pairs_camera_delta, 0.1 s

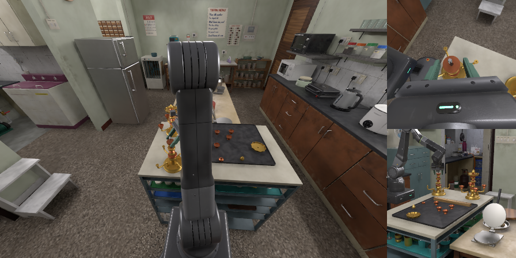R -124 66 698, -60 77 22, -44 -55 71, 57. Base. Camera 679, 0 -79 -61

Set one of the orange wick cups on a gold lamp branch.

position x=+14 y=-19 z=-4 | base forward=+0 left=+0 turn_left=+0.0
